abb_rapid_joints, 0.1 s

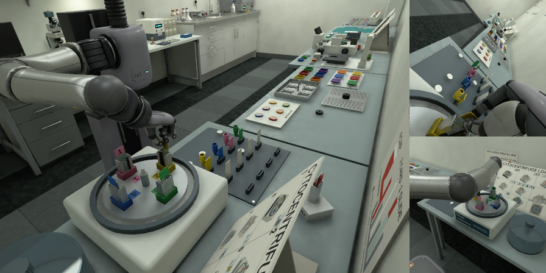R joints 102 71 77 88 -47 -74 -72, 476 -249 175, 0 8 -100, 12 99 7, 0, tips 13 33 104, 14 42 105, 5 38 53, -9 36 47. Torso joints 722. Base. Camera 854 -571 489, -52 67 -52, 81 59 -5
MoveAbsJ [101.9,70.8,77.5,87.8,-47.0,-74.2,-72.3], vmax, fine, tool0;
g_MoveTo 0.0;
Set_thumb [12.7,32.9,104.2];
Set_index [14.1,42.2,105.0];
Set_middle [5.1,37.6,52.5];
Set_ring [-9.0,35.7,46.8];
Set_torso [721.9];
Set_base [0.0,0.0,0.0];

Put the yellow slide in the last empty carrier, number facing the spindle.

MoveAbsJ [101.8,70.9,77.3,88.0,-47.0,-73.9,-72.5], vmax, fine, tool0;
Set_thumb [13.7,39.7,101.9];
Set_index [15.2,34.9,102.3];
Set_middle [5.1,37.6,53.2];
Set_ring [-8.5,35.3,47.2];
Set_base [0.0,-0.1,0.0];
